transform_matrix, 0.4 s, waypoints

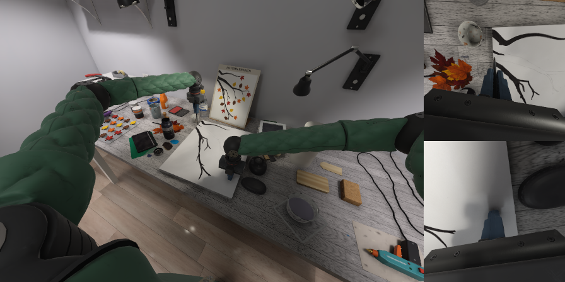R 576 102 789, 0 0 -100, -6 -100 0, 0. L 924 442 902, 0 1 -100, -32 -95 -1, 7. Base. Head 21 41. Camera 143 34 1404, 70 27 -66, 35 -93 0
right matrix: 0.998 -0.060 0.000 0.576 -0.060 -0.998 0.002 0.102 0.000 -0.002 -1.000 0.789; gripper: 0.000
left matrix: 0.947 -0.322 -0.001 0.924 -0.322 -0.947 0.009 0.442 -0.004 -0.008 -1.000 0.902; gripper: 0.007
base: 0.000 0.000 0.000
head: 0.363 0.710

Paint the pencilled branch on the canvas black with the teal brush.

right matrix: 0.998 -0.060 0.001 0.576 -0.060 -0.998 0.002 0.103 0.001 -0.002 -1.000 0.786
left matrix: 0.947 -0.322 -0.002 0.925 -0.322 -0.947 0.009 0.443 -0.004 -0.008 -1.000 0.896; gripper: 0.000
